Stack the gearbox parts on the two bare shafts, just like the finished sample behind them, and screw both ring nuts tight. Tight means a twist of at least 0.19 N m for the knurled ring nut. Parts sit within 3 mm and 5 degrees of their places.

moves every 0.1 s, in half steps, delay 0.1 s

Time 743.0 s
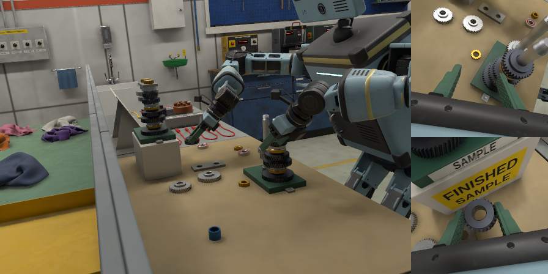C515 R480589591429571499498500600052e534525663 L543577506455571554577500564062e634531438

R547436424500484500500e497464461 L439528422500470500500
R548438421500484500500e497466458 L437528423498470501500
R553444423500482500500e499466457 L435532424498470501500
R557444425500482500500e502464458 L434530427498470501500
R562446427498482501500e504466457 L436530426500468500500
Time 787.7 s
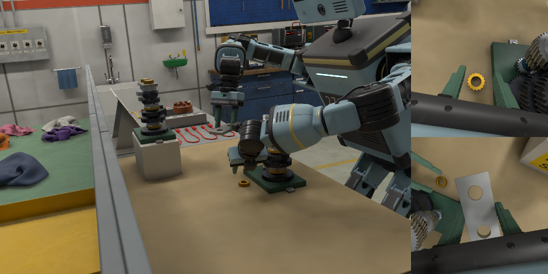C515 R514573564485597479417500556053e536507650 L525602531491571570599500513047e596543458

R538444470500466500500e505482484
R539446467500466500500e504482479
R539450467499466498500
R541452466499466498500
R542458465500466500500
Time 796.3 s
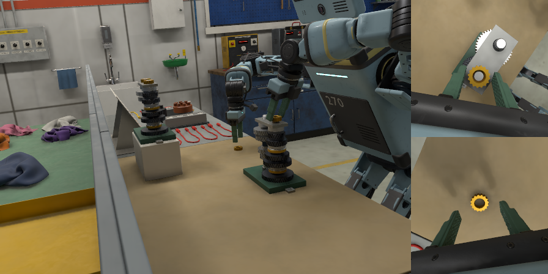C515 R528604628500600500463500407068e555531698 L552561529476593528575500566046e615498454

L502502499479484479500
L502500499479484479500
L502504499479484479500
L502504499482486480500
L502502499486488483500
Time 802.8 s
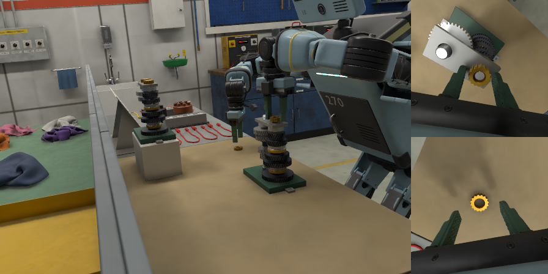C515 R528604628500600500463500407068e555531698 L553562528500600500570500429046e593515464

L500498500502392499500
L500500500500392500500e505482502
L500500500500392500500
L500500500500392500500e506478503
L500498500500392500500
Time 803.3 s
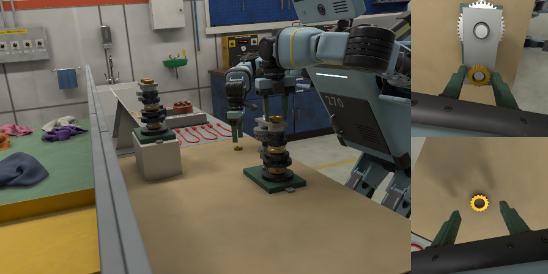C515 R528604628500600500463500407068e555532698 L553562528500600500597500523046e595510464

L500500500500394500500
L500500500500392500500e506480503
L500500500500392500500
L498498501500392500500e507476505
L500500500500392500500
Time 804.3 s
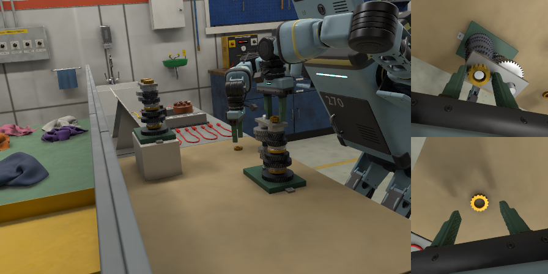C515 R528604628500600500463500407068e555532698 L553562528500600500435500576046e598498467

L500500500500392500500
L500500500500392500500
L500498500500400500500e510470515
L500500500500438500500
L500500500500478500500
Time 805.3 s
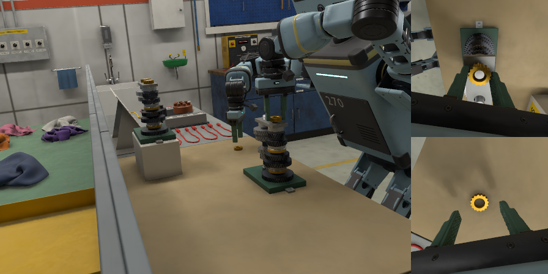C515 R528604628500600500463500407068e555532698 L553562528500600500400500498036e601490471

L500500500500600500500
L500500500500608500500e491524489
L500500500500608500500
L498500501500610500500
L498500501500610500500
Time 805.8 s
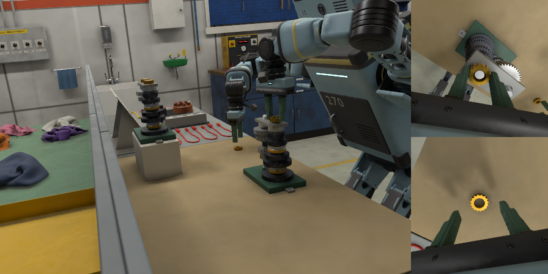C515 R528604628500600500463500407068e555531698 L553562528500600500440500580036e599497467

L498500501500610500500e493524492
L498500501500608500500
L498500501500608500500e493522495
L499500503500610500500
L499500503501610502500e494520497
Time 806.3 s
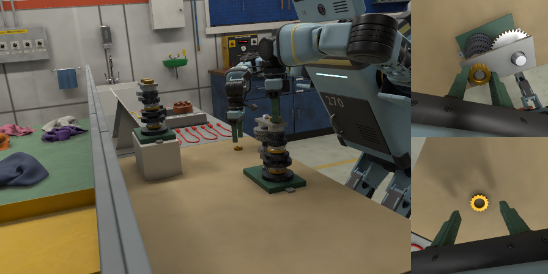C515 R528603628500600500463500407068e555532698 L553562528500600500539500592036e597504465

L499500503501610502500
L499500503500610500500
L499500503501610502500e495516498
L500500504501610502500
L500500504501608502500
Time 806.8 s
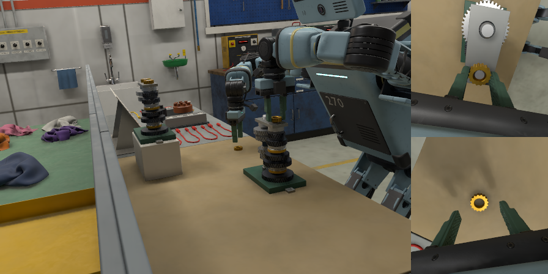C515 R528604628500600500463500407068e555532698 L553562528500600500599500513036e595510464

L500500504501608502500e496516497
L500500504501610502500
L500500504501612502500
L502500503501612502500e496514500
L502500503501612502500
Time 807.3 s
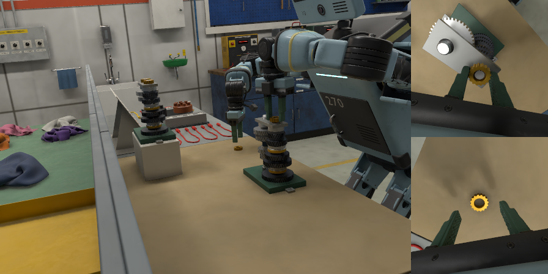C515 R528604628500600500463500407068e555532698 L553562528500600499562499421036e593515464

L502500503501610502500
L502500503502610499500
L502500503502610499500e497514499
L504500503502610499500
L504502503500602500500
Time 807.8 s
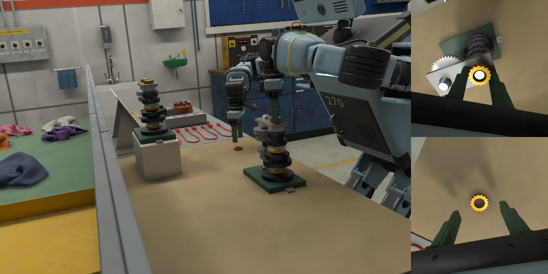C515 R528604628500600500463500407068e555532698 L553562528500600500463499407036e592519464

L503500501500564500500
L503500501502522499500
hold
hold
L503500501500478500510
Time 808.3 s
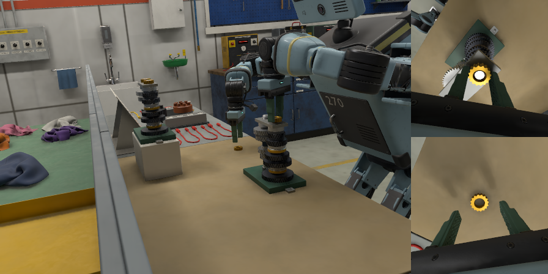C515 R528604628500600500463500407068e555532698 L553562528500600500431500428036e592522464

L503500501500450500500e501488502
L503500501502422499500
L500500500502400499500
L500502500502390499500e506482499
L500500500500392500500
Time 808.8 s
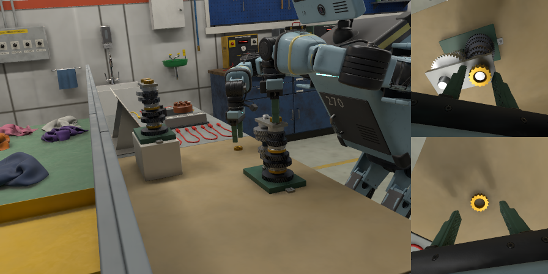C515 R528604628500600500463500407068e555532698 L553562528500600500489500401046e592520463

L500498500500392500500
L500500500502390499500
L500500500500390500500e504482503
L500500500500390500500
L500500500500390500500e505480502
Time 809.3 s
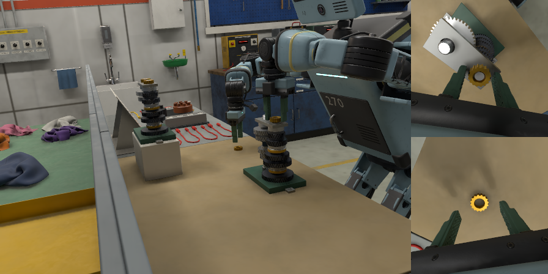C515 R528604628500600500463500407068e555532698 L553562528500600500580500440046e594515464

L500500500502390499500
L498500501502390499500e506476503
L500500500500390500500
L500498500500390500500
L500500500500392500500
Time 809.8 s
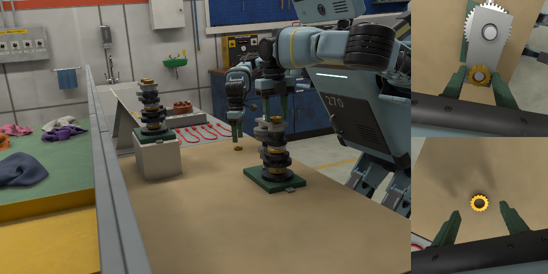C515 R528604628500600500463500407068e555532698 L553562528500600500592500539046e595509464

L500500500500390500500e506480503
L500500500500390500500
L500498500500392500500e507476505
L500500500500392500500
L500500500500390500500
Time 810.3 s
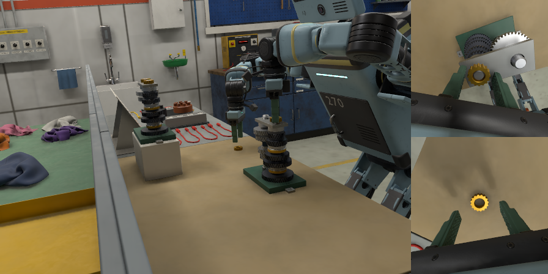C515 R528604628500600500463500407068e555532698 L553562528500600500514500599046e597504465

L500500500500390500500e507476508
L500500500500390500500
L500500500500390500500e509472509
L500500500502390499500
L500498500500390500500
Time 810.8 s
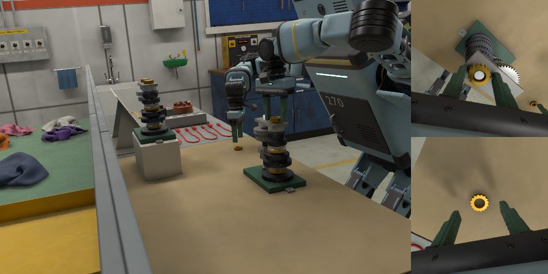C515 R528604628500600500463500407068e555531698 L553562528500600500421500561046e598497468

L500500500500392500500e510468515
L500500500500400500500
L500500500500436500500
L500500500500478500500
hold
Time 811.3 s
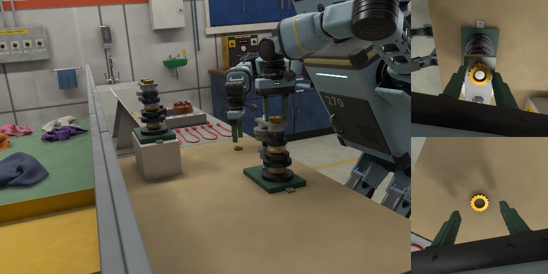C515 R528604628500600500463500407068e555532698 L553562528500600500401500486046e601491471

hold
L500500500500524500478
L500500500500550500500
L500500500500578500500
L500500500500598500500
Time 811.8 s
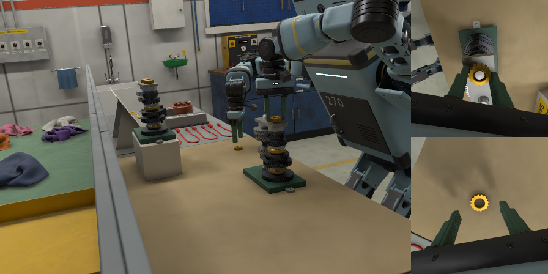C515 R528604628500600500463500407068e555532698 L553562528500600500401500512036e600492470

L500500500500608500500e491526489
L500500500500610500500
L498500501500610500500
L498500501500610500500e493522492
L498500501500610500500
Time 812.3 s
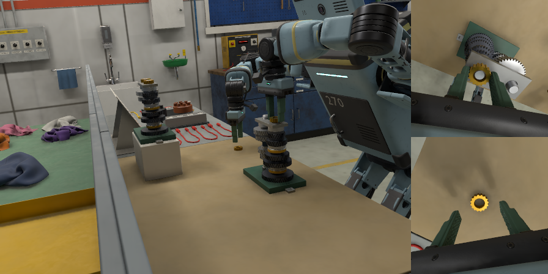C515 R528604628500600500463500407068e555531698 L553562528500600500458500591036e598500466

L498500501500610500500
L498500501500610500500
L497500502500610500500e494518497
L497500504501610502500
L497500504501610502500
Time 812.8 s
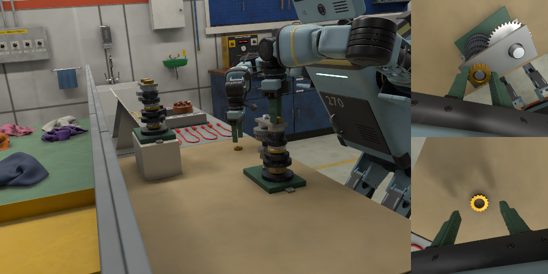C515 R528604628500600500463500407068e555532698 L553562528500600500557500582036e596506465

L497500504500608500500e494520497
L499500503501610502500
L500500504501610502500e496514497
L500500504501610502500
L500500504501612502500
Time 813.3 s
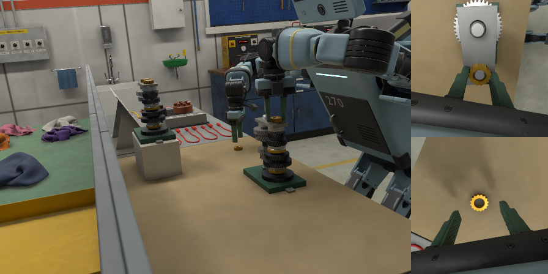C515 R528604628500600500463500407068e555531698 L553562528500600500600500493036e595511464

L500500504501610502500
L500500504501610502500e496514500
L502500503501610502500
L502500503501612502500
L502500503502610499500
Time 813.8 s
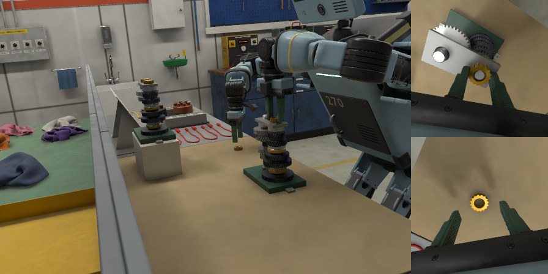C515 R528604628500600500463500407068e555532698 L553562528500600499544499410036e593516464

L502500503502610499500e497512499
L504500503502610499500
L504500503502610499500
L504500503502602499500
L503500501502564499500
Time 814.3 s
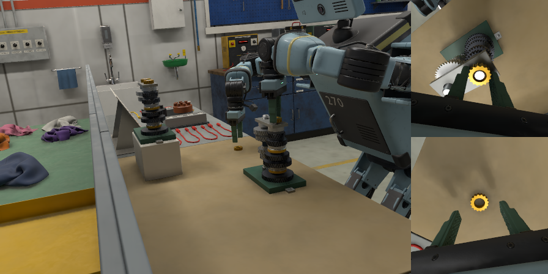C515 R528604628500600500463500407068e555531698 L553562528500600499446499416036e592521464

L503500501502522499500
hold
hold
L503500501502478499510e503490498
L503500501502450499500
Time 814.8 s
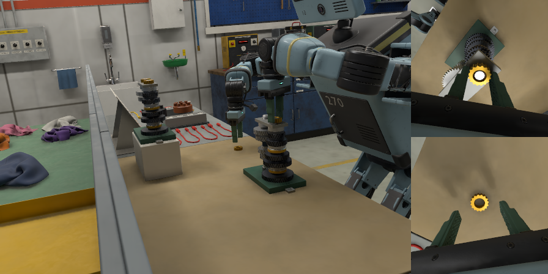C515 R528604628500600500463500407068e555531698 L553562528500600500432500427036e592522464

L503500501500422500500
L500500500500400500500
L498500501502392499500e504486500
L500500500502390499500
L500500500500390500500e504480503
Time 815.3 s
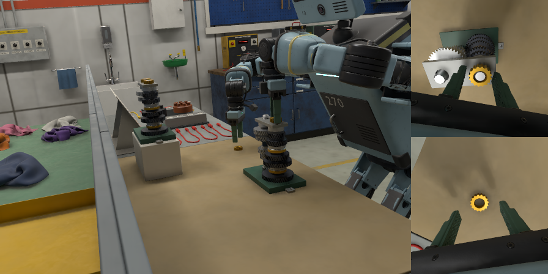C515 R528604628500600500463500407068e555532698 L553562528500600500509500400046e593519463

L500500500500390500500
L500498500500392500500
L500500500502392499500e505480502
L500500500502390499500
L500500500500390500500
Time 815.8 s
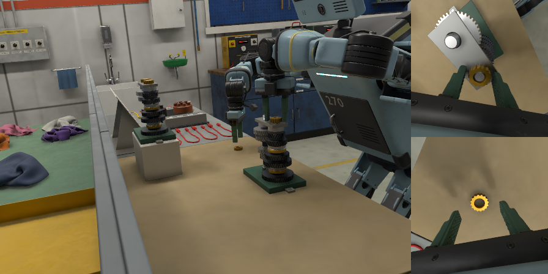C515 R528604628500600500463500407068e555531698 L553562528500600500591500457046e594514464

L500502500500390500500
L500500500500392500500e505480504
L500500500500390500500
L500498500500390500500
L500498500500392500500e508476502
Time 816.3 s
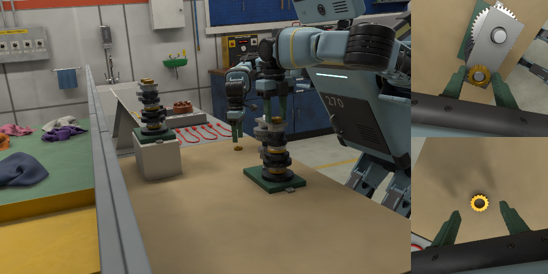C515 R528604628500600500463500407068e555532698 L553563528500600500582500557046e595509464

L500500500500390500500
L500500500500390500500
L500500500500390500500e507476505
L500500500500390500500
L500500500500390500500
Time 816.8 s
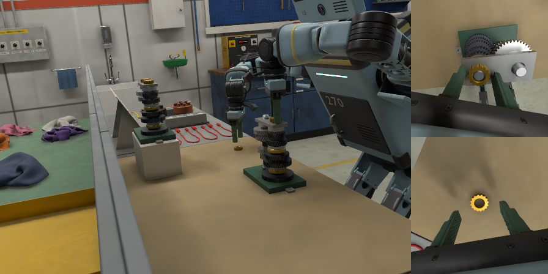C515 R528604628500600500463500407068e555531698 L553562528500600500493500600046e597503466

L500500500502390499500e508476507
L500500500500392500500
L500498500500390500500
L500498500500390500500e509472511
L500500500500390500500
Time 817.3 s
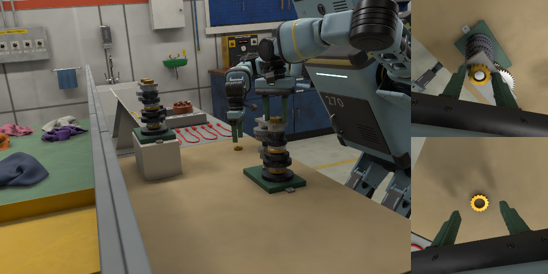C515 R528604628500600500463500407068e555531698 L553563528500600500410500544046e599497468

L500500500500398500500
L500500500500438500500
L500500500500478500500
hold
hold
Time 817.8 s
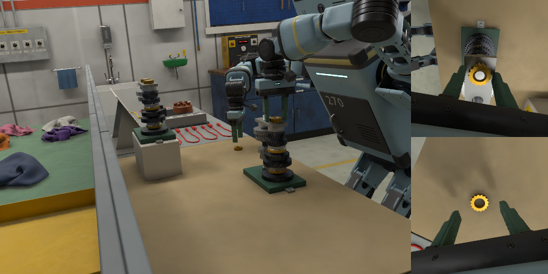C515 R528604628500600500463500407068e555531698 L553563528500600500401500486046e600492470

L500500500500524500478
L500500500500550500500
L500500500500578500500e496516493
L500500500500598500500
L500500500500606500500
